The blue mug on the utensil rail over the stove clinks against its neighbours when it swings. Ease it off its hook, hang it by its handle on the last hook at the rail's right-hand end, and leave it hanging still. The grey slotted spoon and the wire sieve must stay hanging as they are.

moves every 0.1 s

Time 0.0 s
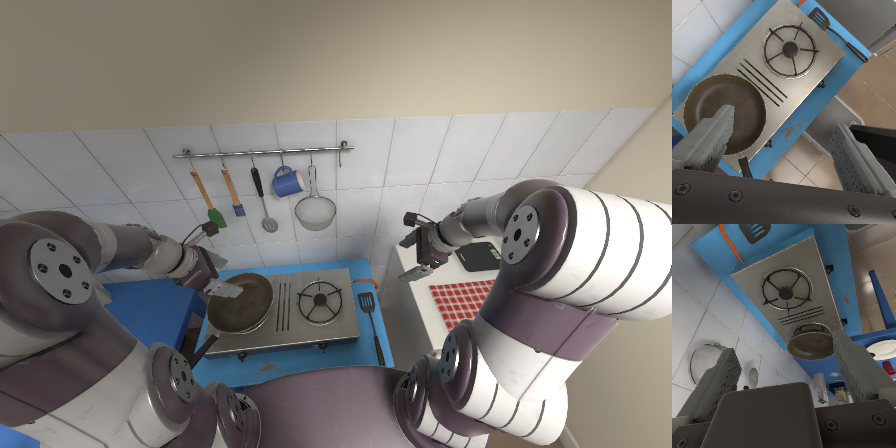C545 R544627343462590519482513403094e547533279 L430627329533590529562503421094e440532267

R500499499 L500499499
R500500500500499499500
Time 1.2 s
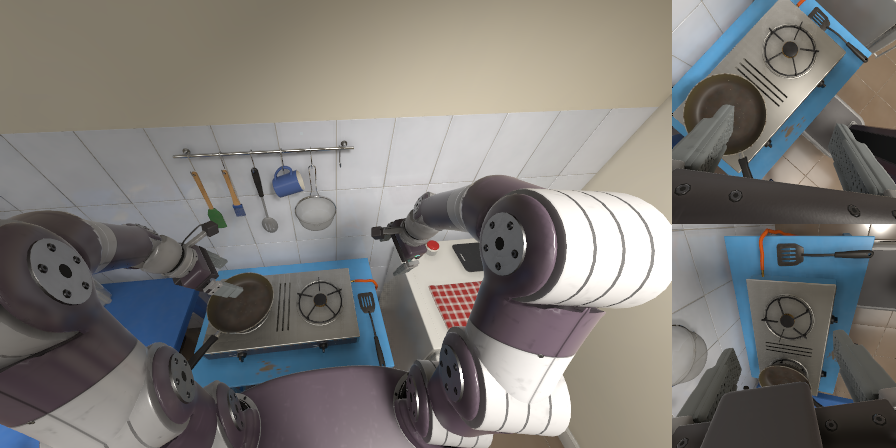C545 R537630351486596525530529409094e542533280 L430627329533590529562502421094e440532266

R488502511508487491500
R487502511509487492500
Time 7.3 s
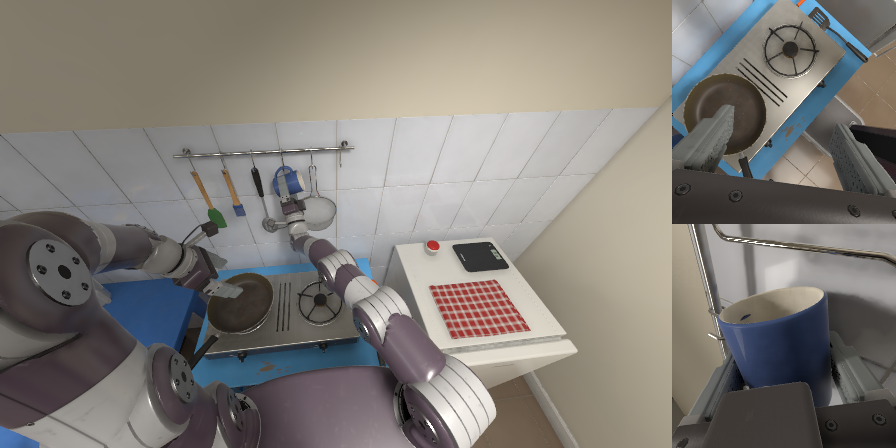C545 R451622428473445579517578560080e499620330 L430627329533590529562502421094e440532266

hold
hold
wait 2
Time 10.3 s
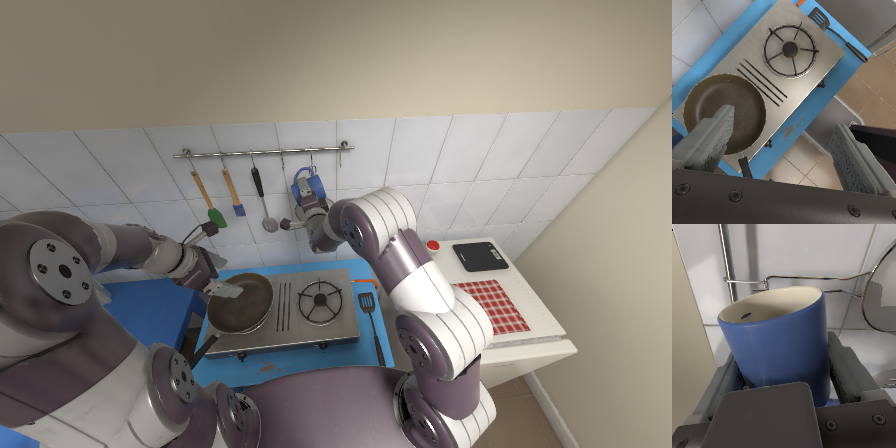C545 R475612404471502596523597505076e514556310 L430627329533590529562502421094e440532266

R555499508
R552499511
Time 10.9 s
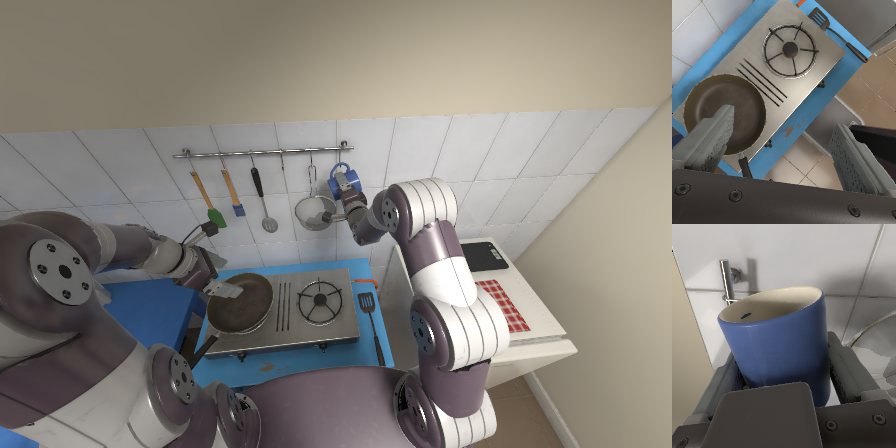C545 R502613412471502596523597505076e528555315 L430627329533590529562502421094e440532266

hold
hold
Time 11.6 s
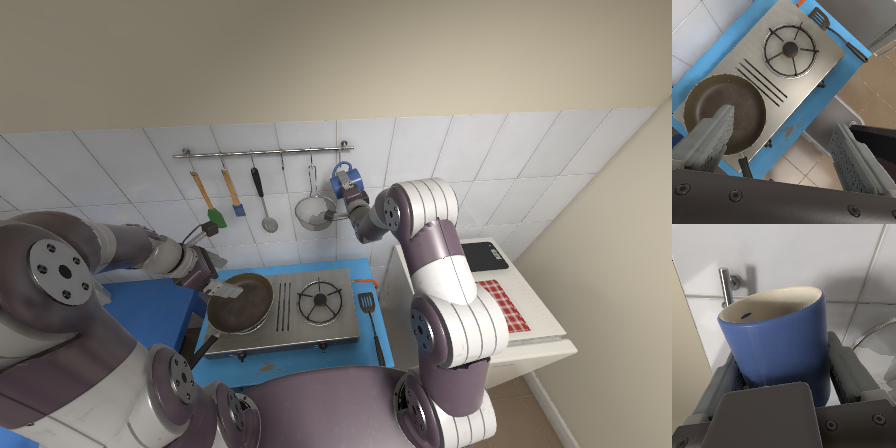C545 R503613413472502596523597505076e529556316 L430627329533590529562502421094e440532266

hold
R499499498
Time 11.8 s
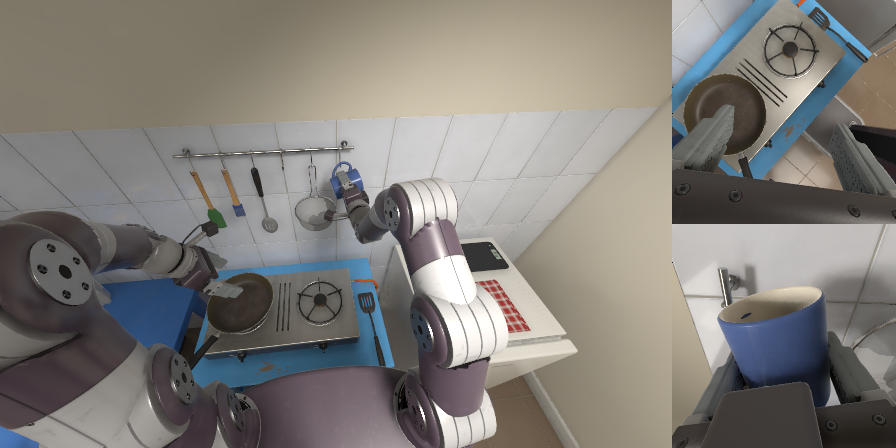C545 R503613413472502596523597505076e529556316 L430627329533590528562502421094e440532266

hold
hold
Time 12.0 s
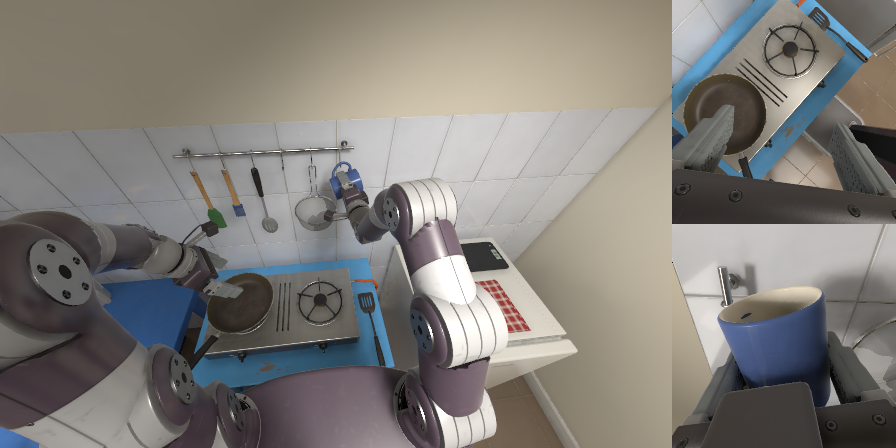C545 R503613413472502596523597505076e529556316 L430627329533590529562502421094e440532266

hold
R501498502
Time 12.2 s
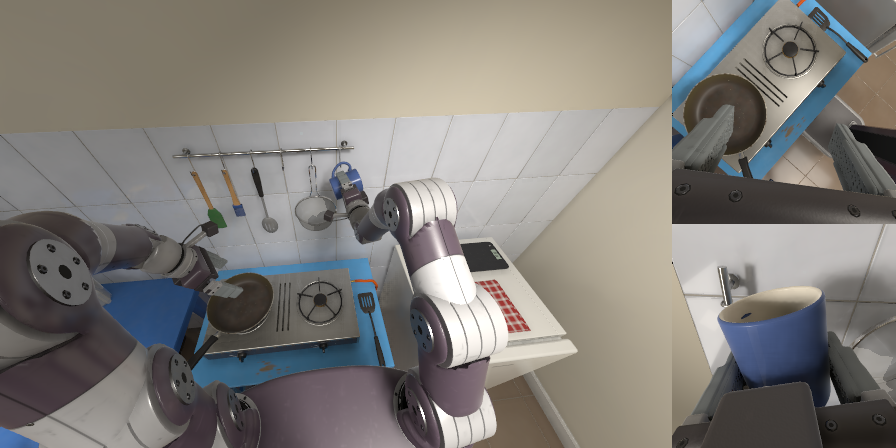C545 R503613413472502596523597505076e529556316 L430627329533590529562502421094e440532266

R500498505
R500499509
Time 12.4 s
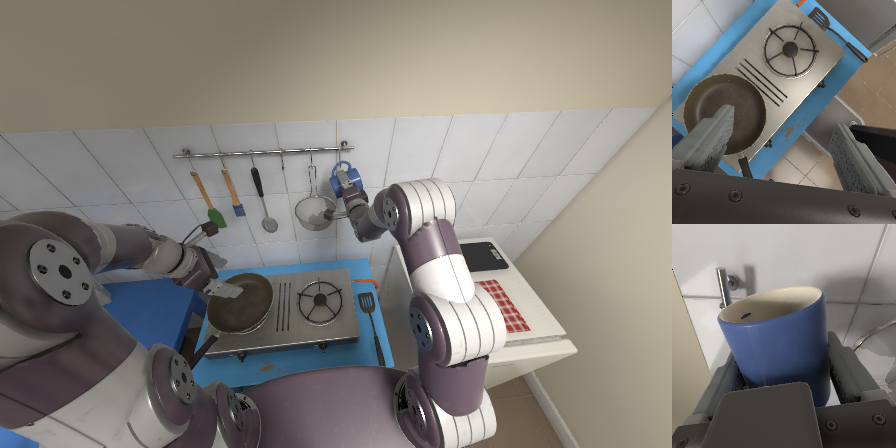C545 R503613415472502596523597505076e529556316 L430627329533590529562502421094e440532266

R499499512
R499500514
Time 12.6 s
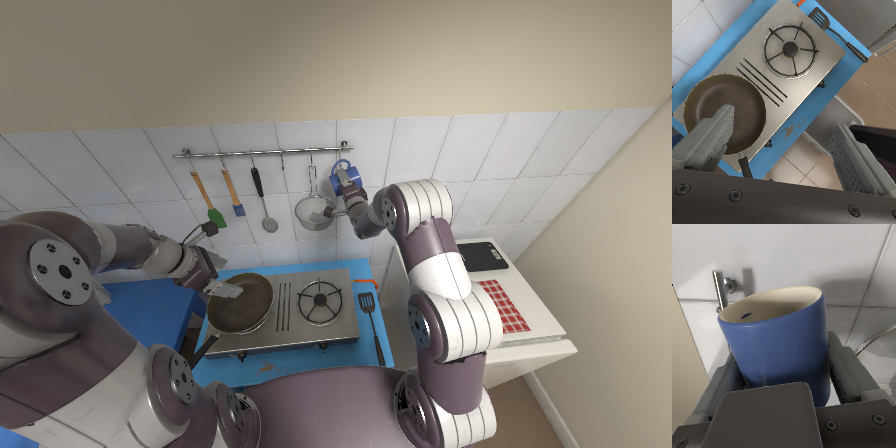C545 R502613418472502596523597505076e529558318 L430627329533590529562502421094e440532266

R499503514501500500500
R499505513505500500500
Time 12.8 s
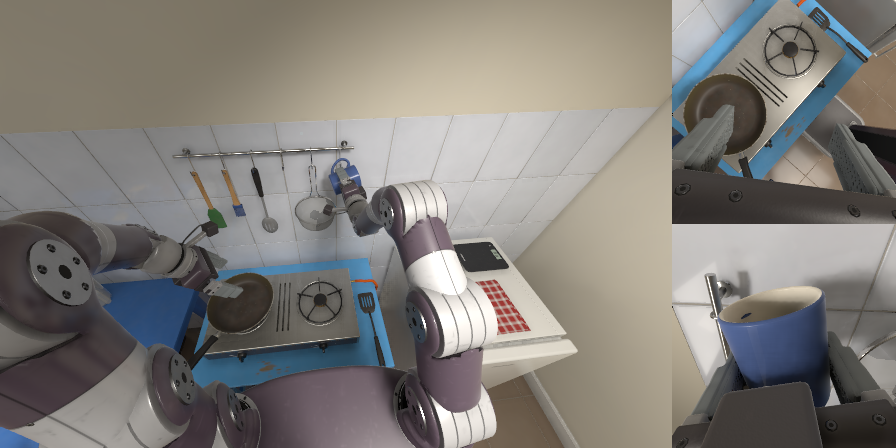C545 R502614421472501596523597506076e529560320 L430627329533590529562502421094e440532266

R499506513509500501500
R499507512512500501500
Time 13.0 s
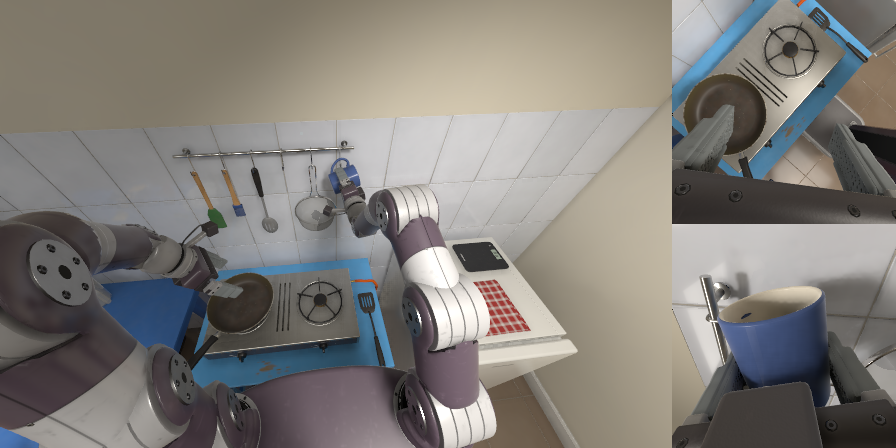C545 R502616425472494596522597513076e528564324 L430627329533590529562502421094e440532266

R499507511515500502500
R500505509517500502500
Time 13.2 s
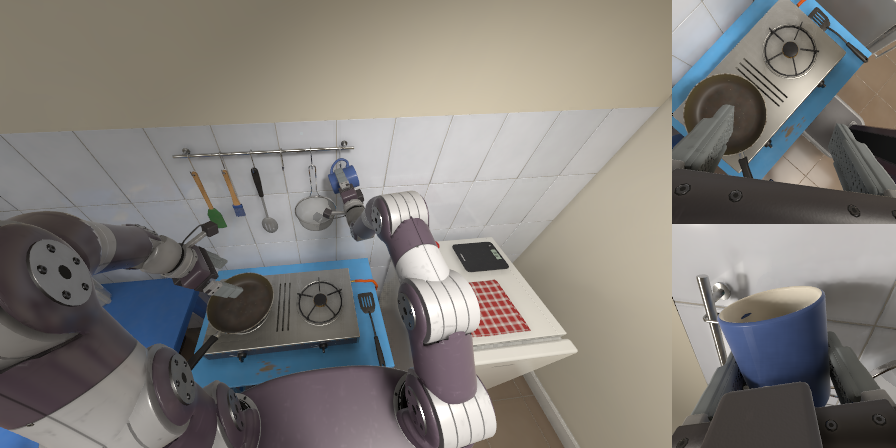C545 R501618427472482594521595524076e527571328 L430627329533590529562502421094e440532266

R500504508517500502500
R500503508516500502500
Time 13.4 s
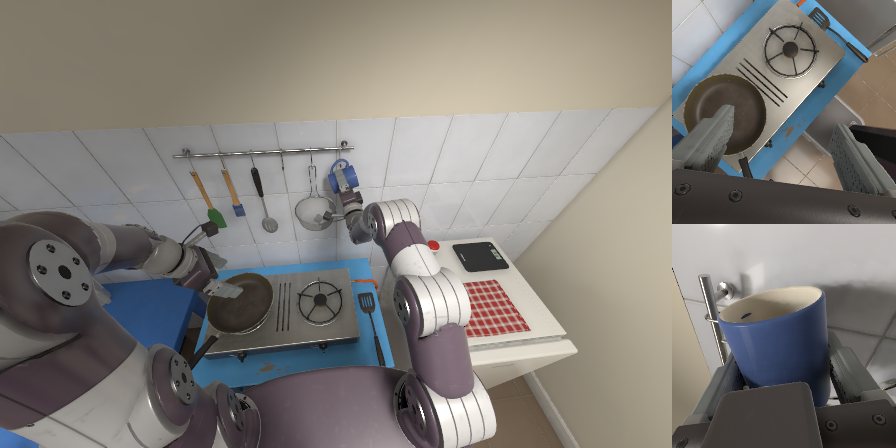C545 R501618428472473592520592533076e526579332 L430627329533590529562502421094e440532266

R500503508516500502500
R500504508516500501500
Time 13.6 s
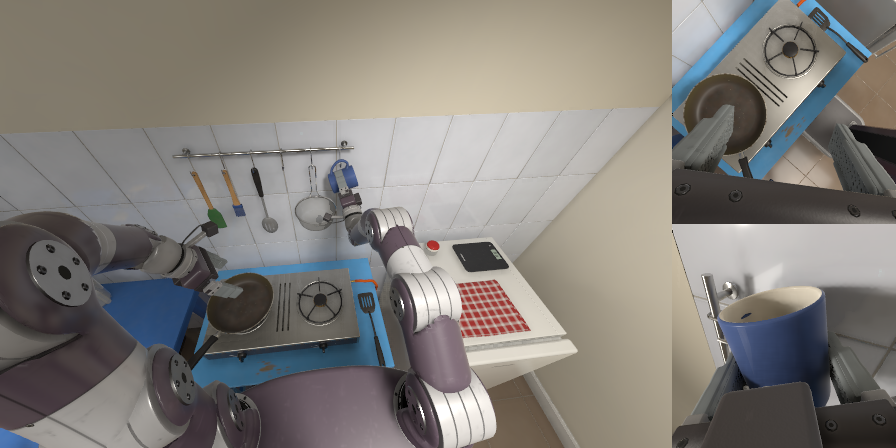C545 R501620431472459587518587546076e526588336 L430627329533590529562503421094e440532266

R500504508514500501500
R500504506511500502500
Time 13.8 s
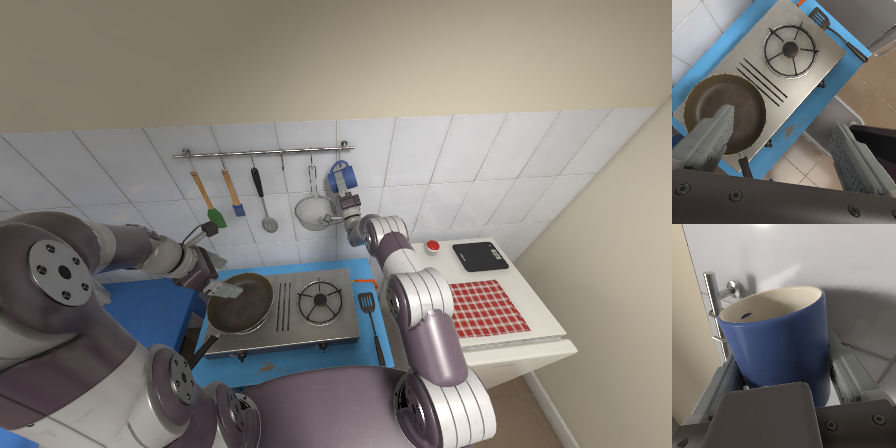C545 R501621433473450582517581555076e526597338 L430627329533590529562502421094e440532266

R500504503507500501500
R500502501504500500500
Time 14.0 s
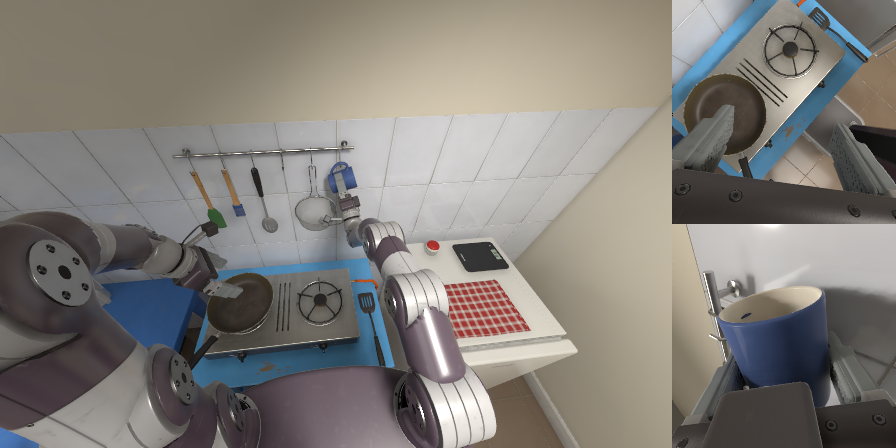C545 R501622433473447580517579559076e526602339 L430627329533590529562502421094e440532266

R500500500
hold
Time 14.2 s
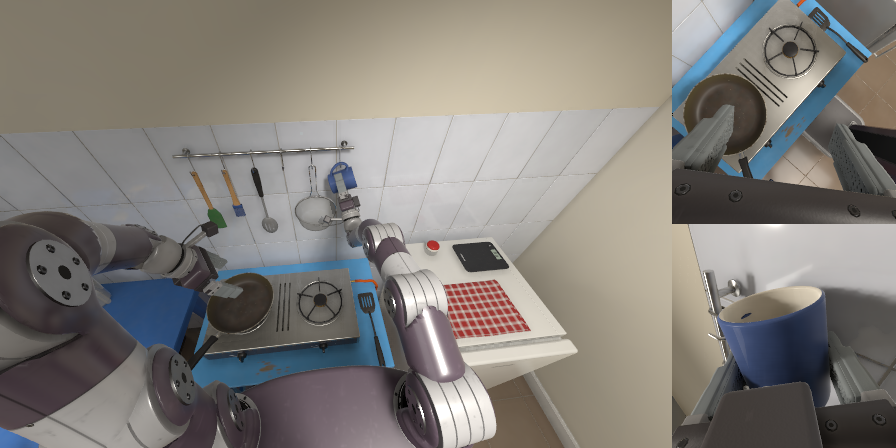C545 R501622433473445579517578560076e526604339 L430627329533590529562502421094e440532265

hold
hold
hold
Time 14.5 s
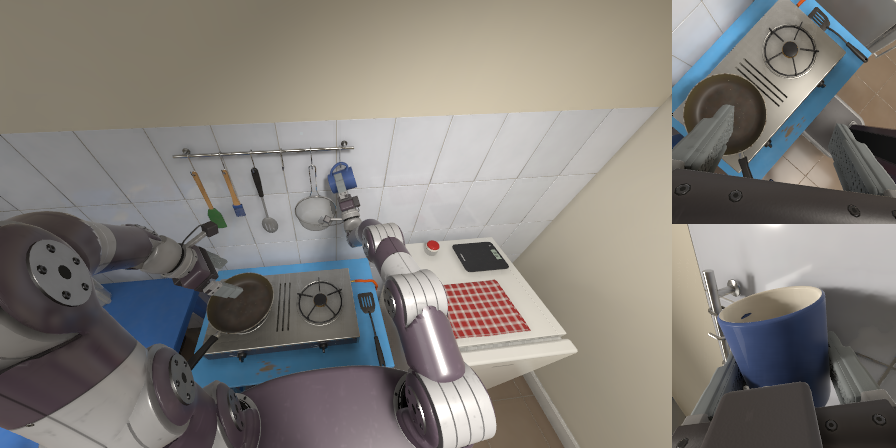C545 R501622434473446579517578560076e526604340 L430627329533590529562502421094e440532266

R501499499500500501518
hold
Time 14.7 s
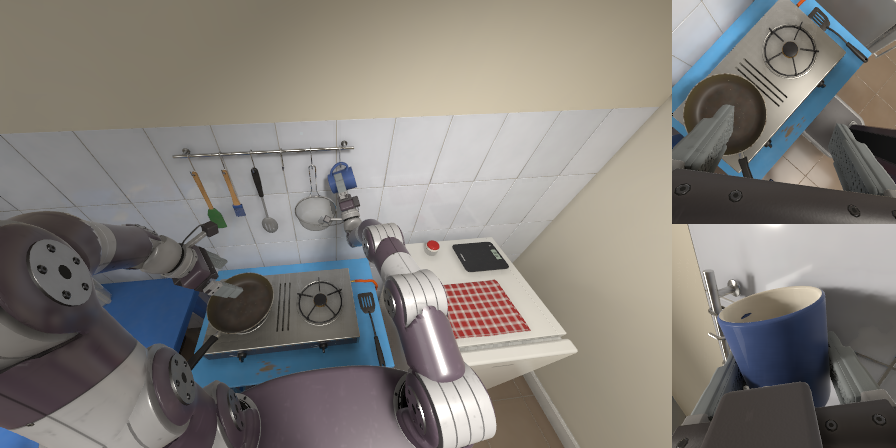C545 R501622434473445579517578560087e526604340 L430627329533590529562502421094e440532266

R501499499500500500500
hold
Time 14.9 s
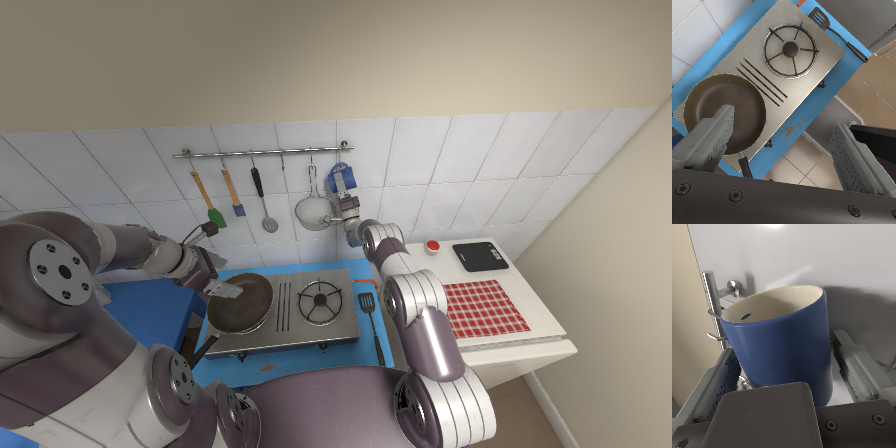C545 R501622434473445579517578560094e526604340 L430627329533590528562502421094e440532266

R501500497
R502502494
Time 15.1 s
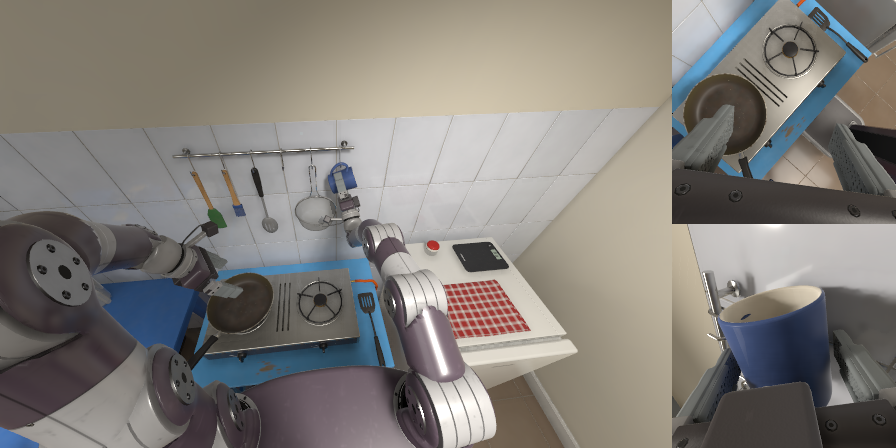C545 R501622434473445579517578560094e526604340 L430627329533590529562502421094e440532266

R504507488499501500500
R507513479496502499500
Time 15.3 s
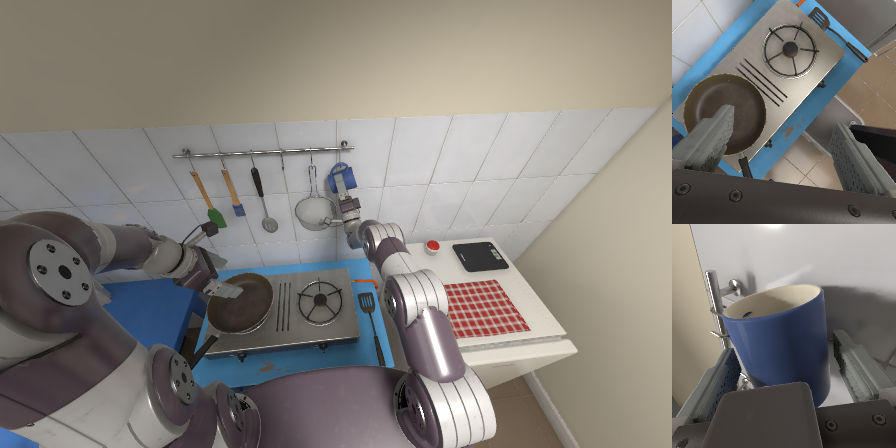C545 R502624431473446580517579559094e526603339 L430627329533590528562502421094e440532266

R509515471493502499500
R510513466489503499500
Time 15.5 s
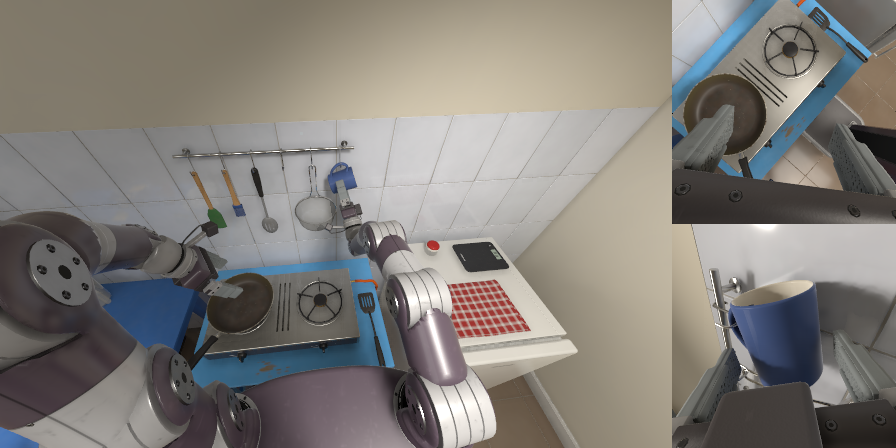C545 R503627426474450583519582555094e526599338 L430627329533590528562502421094e440532266

R508510465486504499500
R506505468485505498500
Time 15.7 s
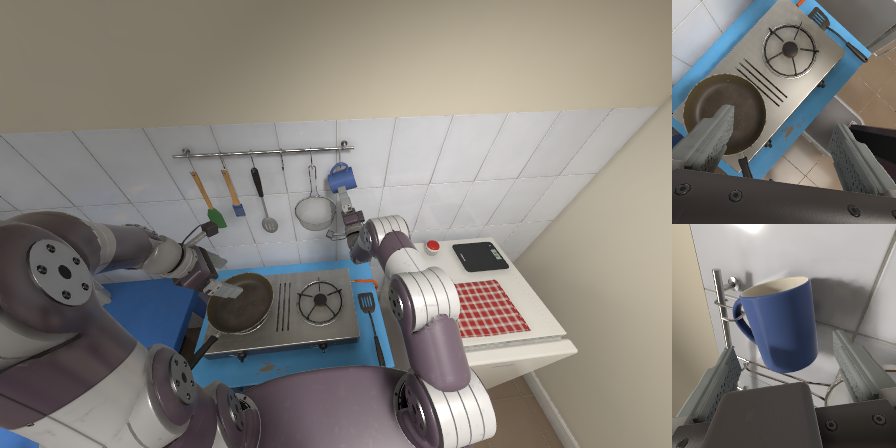C545 R505630418476459588521587545094e525592335 L430627329533590528562502421094e440532266

R504500472485505498500
R502496475486505498500
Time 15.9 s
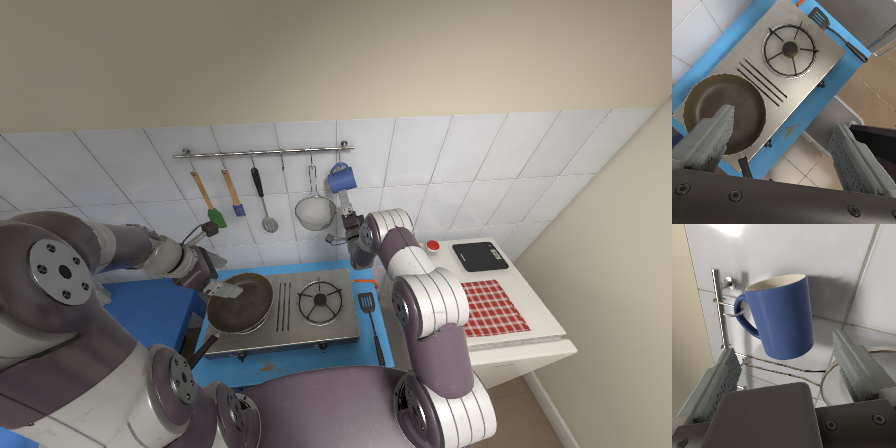C545 R506630413479470593524591535094e524584331 L430627329533590528562502421094e440532266

R502495480488504499500
R501495486491503499500
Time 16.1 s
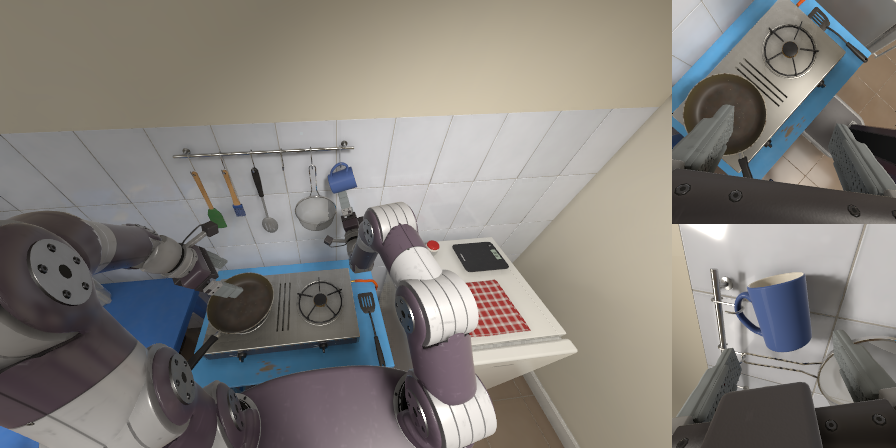C545 R506629408481479596526593525094e524577327 L430627329533590528562502421094e440532266

R501496492495502500500
hold
